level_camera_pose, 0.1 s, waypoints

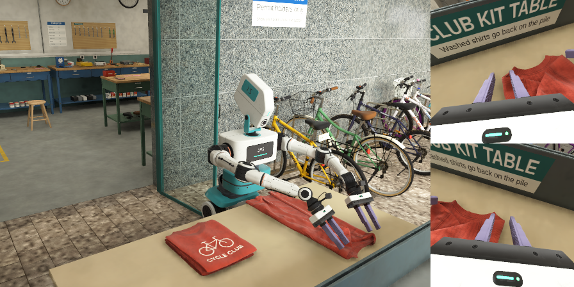R 566 878 1403, 57 65 -51, -67 0 -74, 42. L 754 881 1546, 31 65 -70, -91 0 -41, 42. Base. Camera 1741, 1 30 95, 100 -2 0
R642720601557565449433500426042 L689720636531565430409500459042 B500500500

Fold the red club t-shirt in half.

R642728601557565449433500426042 L687728637531565431409500459042
